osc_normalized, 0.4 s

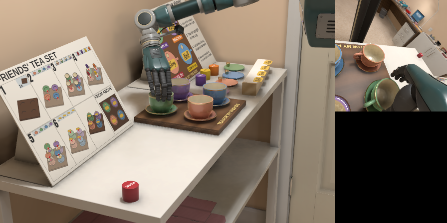R 490 -307 867, 0 0 -100, -44 90 0, 90, tips 15 -6 124, 21 99 125, 4 100 125, -13 100 122, -27 99 105. Base. Camera 207 1291 1433, 15 -92 -36, -99 -16 -2

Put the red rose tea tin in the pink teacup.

[0.000, 0.001, 0.157, 0.000, 0.000, 0.000, -0.88, 0.000, 0.000, 0.000, 0.000, 0.000, 0.000, 0.000, 0.000, 0.000, 0.000, 0.000, 0.000, 0.000, 0.000, 0.000, 0.000, 0.000, 0.000]
